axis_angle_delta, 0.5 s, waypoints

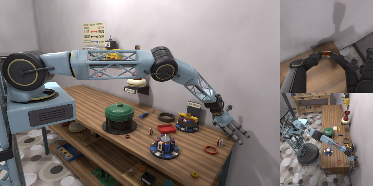R 1075 -284 42, 58 -15 -80, -25 -97 0, 20, tips 0 -23 175, 30 121 159, 0 20 177, -30 121 160. Base. Camera 13 -741 583, 57 77 -29, 81 -59 3

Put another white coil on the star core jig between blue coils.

position: -4.5 2.4 3.4; rotation: 0.00 0.21 -0.98 5.9; gripper: 0.4; thumb: 0.0 1.9 -0.7; index: 0.0 -1.5 1.0; middle: 0.0 -2.7 -1.2; ring: 0.0 -1.5 1.0
base: 0.0 0.0 0.0
